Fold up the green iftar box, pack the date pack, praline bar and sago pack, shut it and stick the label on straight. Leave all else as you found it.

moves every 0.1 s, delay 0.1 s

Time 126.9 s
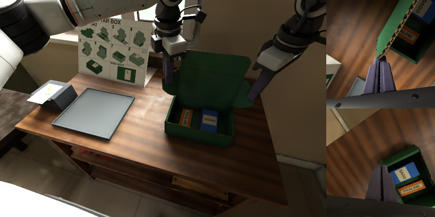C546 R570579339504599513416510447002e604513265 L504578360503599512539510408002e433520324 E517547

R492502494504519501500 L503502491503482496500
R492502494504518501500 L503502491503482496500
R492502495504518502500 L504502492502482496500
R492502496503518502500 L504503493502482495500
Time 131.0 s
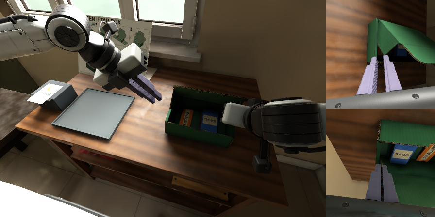C546 R557591328520574564405498532002e608513261 L494577338556581516582444493014e385531305 E517547

L494491502485499488500
L495490502485499487500
L496490502485499488500
L498490503485500488500
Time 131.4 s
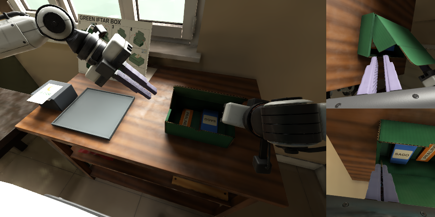C546 R557591328520574564405498532002e608513261 L491573339571571499571430509014e380534300 E517547

L500489503485500488500
L502489503484499488500
L504490502484499488500
L505491501485500487516e503506503
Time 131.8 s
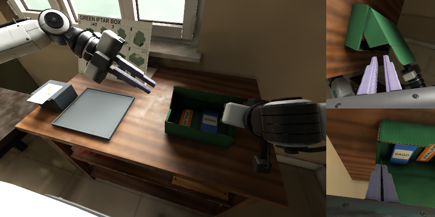C546 R557591328520574564405498532002e608513261 L491568340582555484557423527014e380537300 E517547

L507492500485500487500
L510494498485499488500
L511497497485499488500
L511499497485499488500e506523503
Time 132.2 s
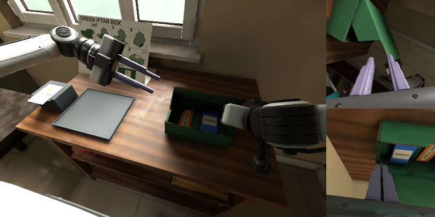C546 R557592328520574564405498532002e608513261 L495566339590535475543422545030e382541301 E517547

L511499497485499488500e507529502
L511500496485499488500e507529500
L511499496485500487500e508527500
L510500496486500488500e509528499
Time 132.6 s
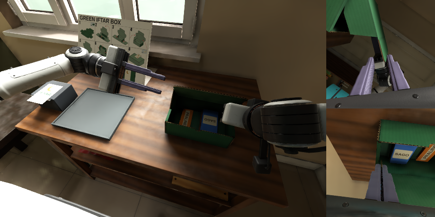C546 R557591328520574564405498532002e608513261 L499565338595512470529428563030e385552302 E517547

L506500498491500493500e506520498
hold
hold
hold
L514499499500500500488e507508503
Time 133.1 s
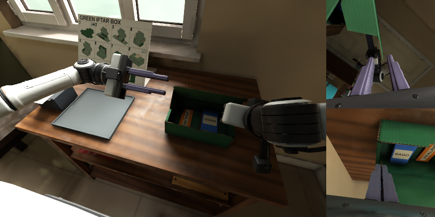C546 R557591328520574564405498532002e608513261 L501565337595500469523433571030e387559302 E517547

L526499497500500500484e515516506
L525500496e514515505
L516499497e508509502
L507500498
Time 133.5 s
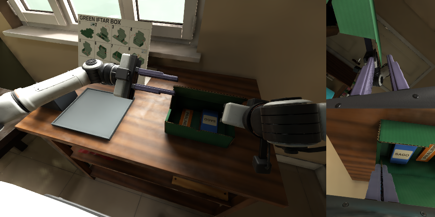C546 R557591328520575564405498532002e608513261 L509564336595500469523433571019e392564304 E517547

L502499499
hold
L500500500500499500486
hold
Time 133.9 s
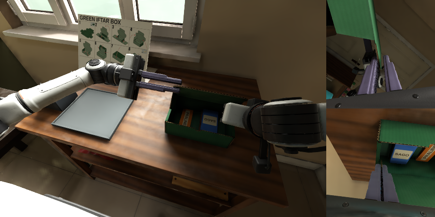C546 R557591328520574564405498532002e608513261 L511564336595500469523433571014e393565304 E517547

hold
hold
L500501500504500498500
L499503498509500497500e502510496
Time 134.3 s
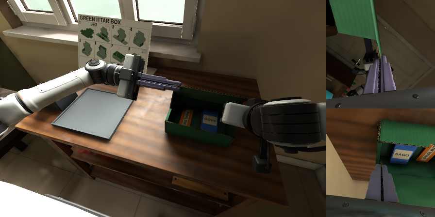C546 R557591328520574564405498533002e608513261 L511564335595500470523434571002e393565304 E517547

L499504496513500496500e502515493
L499505496515499495500e503517492
L499505496516500495500e504517492
L499506497516500495500e505517492
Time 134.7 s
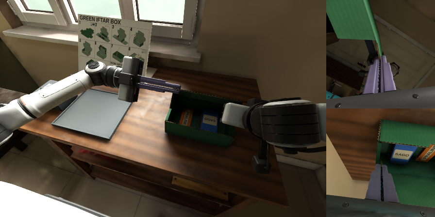C546 R557591328521574564405498533002e608513261 L511566334595500469519421559002e394570301 E517547

L500506497516500495500e504515492
L500506497516500495500
L500504498510500496500
L500500500500500499500
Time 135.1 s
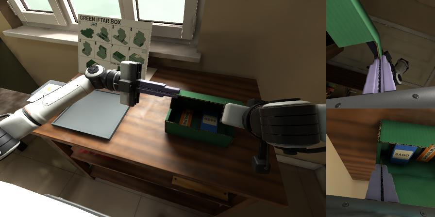C546 R557591328521574564405498533002e608513261 L510568333595500469513409539002e396576299 E517547

L501497501493500502500
L501496502491500502500
R500499500500500501512 L501497501494499501500
R499498499 L500498500497499500500
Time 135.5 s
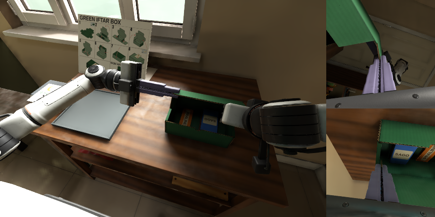C546 R557591328521574564406498533002e608513261 L510568333595500469515412544002e396576299 E517547

R497489491e500489495 L500499500
R494475478
R498472476
R510480484
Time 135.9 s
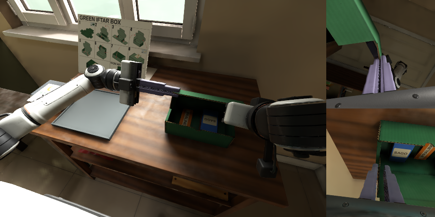C546 R555586324520574564405497533014e608508258 L511567333595500470515413547002e395576299 E517547

R518486492
R520487495499498499500
R518485496496494499500
R515482497493489499500
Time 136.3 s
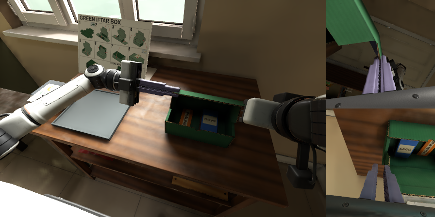C546 R561578319520574564405498531014e614506248 L511567333595500470515413547002e395576299 E517547

R510479499492485499500e513496468
R504477501492484499500
R500477502491484499540
R499477503491483499540
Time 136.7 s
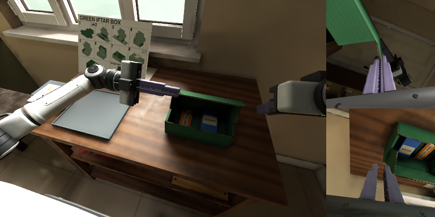C546 R566570318508581558401501512014e620505235 L511568333595500470515413547002e395576299 E517547

R495477504491483499540
R491478504491483499540
R486483506492483498540
R482490506492484498540
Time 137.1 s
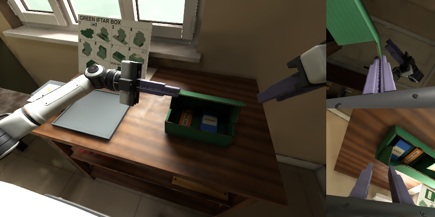C546 R564560320496588547401502486046e619503235 L511568333595500470515413547002e395576299 E517547

R478495507491484499540
R477498507491484499540
R476500506492484499540e481495526
R476500506492484499521e480496526
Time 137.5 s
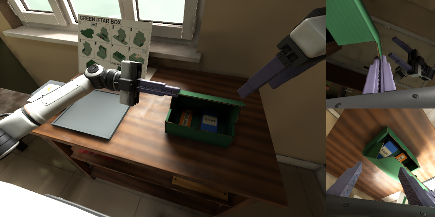C546 R555556323487594533407501462093e613501245 L511568333595500470515413547002e395576299 E517547

R477500506492484499500e479499527
R477500507491484499500e477501528
R477500507491484499500e474502528
R476500507492484499500e472502527
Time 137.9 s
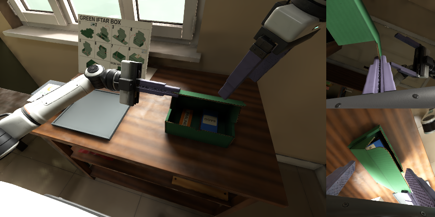C546 R545556326483597516419495441114e604500257 L511568333595500470515413547002e395576299 E517547

R477503506492484499500
R478506506492484499500
R481511506492484499500
R486516505492484499500
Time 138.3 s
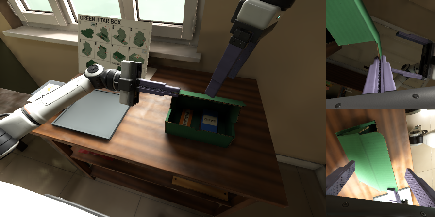C546 R535557329482598499436487424114e591502270 L511568333595500470515413547002e395575299 E517547

R490521504492484499500
R494523503492484499500
R497518502494488499500
R499509501497494499500
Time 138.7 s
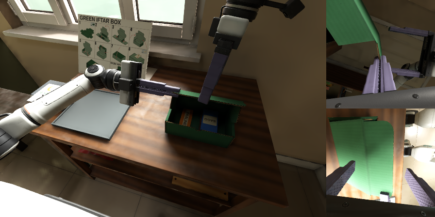C546 R530566331485597482456477413114e579509279 L511568333595500470515413547002e395575299 E517547

hold
hold
R499510501497494500500
R498520502494488500500
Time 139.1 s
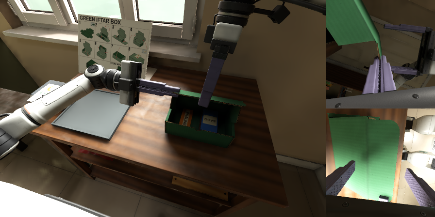C546 R530568331487597478461475411114e576511281 L511568333595500470515413547002e395576299 E517547

R497522502495491499500
R499516501498497499500 L500500500501500499500
R501509499 L500502499504500498500
L500503499508500497500
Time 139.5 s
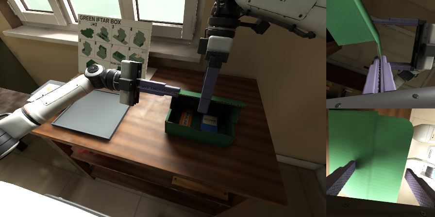C546 R529576331491595471471469409114e570517285 L511568333595500470515413547002e395576299 E517547

L500503499510500497500
R500500500 L500504499511500496500
L499505498514500495500
L499507498517500495500
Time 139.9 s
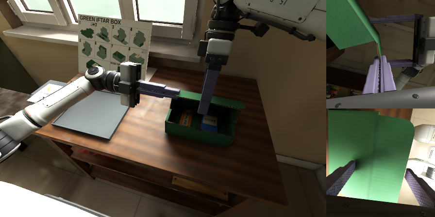C546 R529577331491595471471470409115e570517284 L510569333595500470511407535002e396577298 E517547

L499507499518500494500
L500507499518500494500
L500508500518500494500e503506497
L500508500518500495500
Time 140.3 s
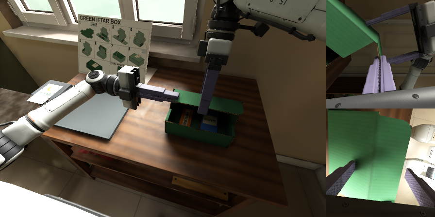C546 R529577331491595471471470409115e570517284 L510572332595500470503401511002e397581296 E517547

L500508500518500495500
R500500501500500500488 L500508501518500494500
R501501503 L501508502518500494500
R502502505500500500476 L501508502518500495500
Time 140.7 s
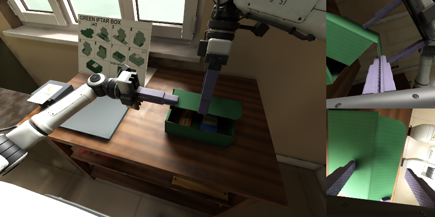C546 R529577331491595471471470409114e570517285 L510575332595500470495401484002e399584295 E517547

R502503506 L501508502518500495500
R501503506500500500467 L501507503518500495500
R501502505 L502507504518500495500
R500502505500499500490 L502506506518499494500
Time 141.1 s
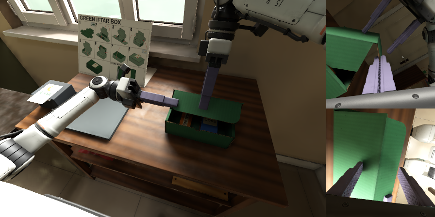C546 R530578334491595471471470409078e568518285 L510579332595501468487410459002e402587294 E517547

R501503506 L502506506517499494500e505504499
R500503505 L502506507517499494500
L502505506518499495500
L502505505516499495500
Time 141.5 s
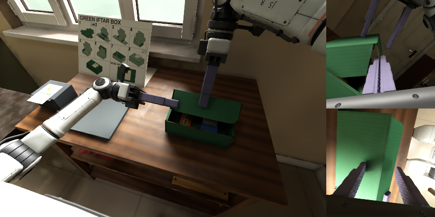C546 R530578336491595471471470409068e564519286 L511581335595500469479425437002e405589294 E517547

L500501501503499499500
L499497497489499503500
L499495496483499505500
L499494496483499505522
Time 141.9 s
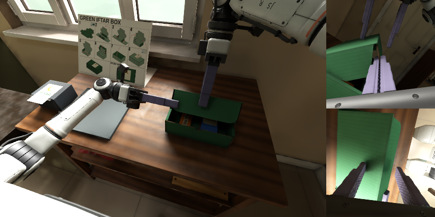C546 R531579337491595471471470409068e564519286 L511582335595500469479429433002e406589294 E517547

L498491495483500505500
L498488494483500505526
L497487494484500504500
L494488496486500504500
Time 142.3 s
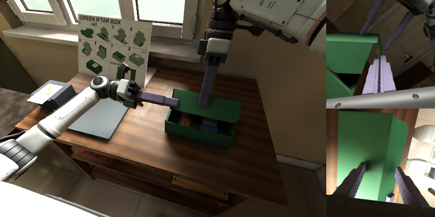C546 R530578337491595471471470409068e564519286 L510578333595501470486412454002e402587293 E517547

L478493504487500504500e484487500
L464497512488500504500e481484500
L468511524492499507500
L482525535497499511500
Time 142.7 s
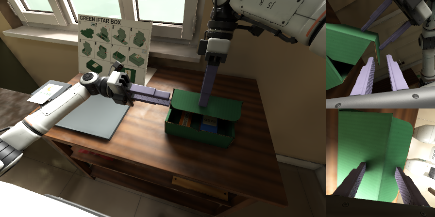C546 R530578337491595471471470409068e564519286 L502575335595501470492404473028e395582293 E517547

L496527544499499514500
L507521548500499515472
L515515549500498515500
L521512548499497514500
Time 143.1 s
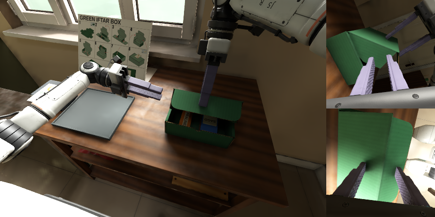C546 R531578336491595471471470409068e564519286 L498585352594518471511404476028e403577304 E517547

L531513541499497514500
L541516531500498515500
L547519520500498515500
L549521511500497515500
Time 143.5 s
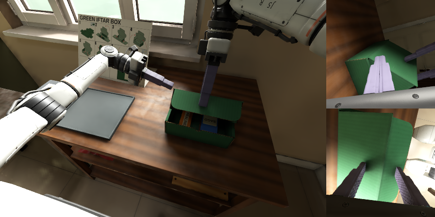C546 R530578336491595471471470409068e564519286 L511590369589536472531407478000e424567318 E517547

L548525500501497515500e532490506
L547528491501497515500
L546529486500497514500
L542526485500498513500
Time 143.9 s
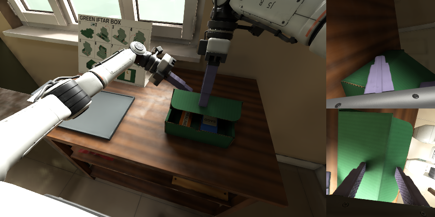C546 R530578337491595471471470409068e564519286 L532601370580555475551416479000e441562321 E517547

L526516491500499508500
L509506498500499503500
R501501500500500500500
hold
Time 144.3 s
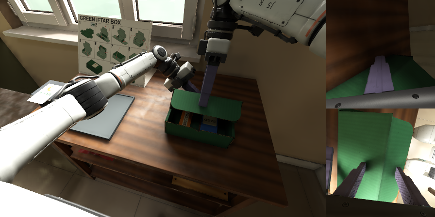C546 R530578337491595471471470409068e564519286 L543608365573564476561423481000e450561320 E517547

L500500499
R500502499503500499500 L498500493
R500504497506500498495 L497500489
R500505498510500497500 L497500492
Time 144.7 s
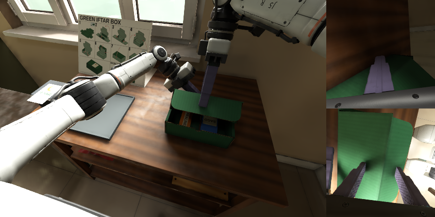C546 R530579336491596472471471409068e566519286 L543608364573564477561423481000e448562320 E517547

R501505500513500496490 L499500497
R501505501514500496500
R501505502514500496486
R501506502513500496500e515486490
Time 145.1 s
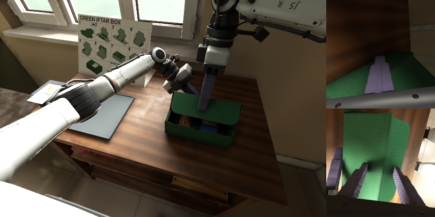C546 R530580336496599490470489405058e577514282 L542608362573564477561423481000e445564320 E517547

R501506502513500496495
R501506503513500496500
R501506503512500496495
R501507502513500496497
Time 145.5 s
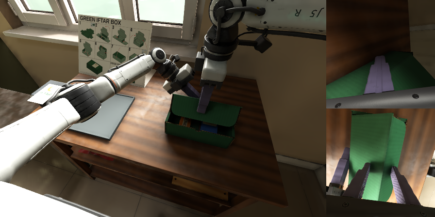C546 R530583336503600509470510405048e582508278 L542608362573564477561423481000e445564320 E517547

R500510500515500496500
R500512498515500495500
R499513497514500495500
R499514497514500496500
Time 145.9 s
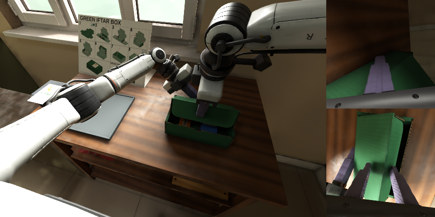C546 R530586335509595529471531409046e585505275 L542608362573564477561423481000e445564320 E517547

R499514497513500496500
R499514497513500496500
R499514497511500497500
R499512497503500499500
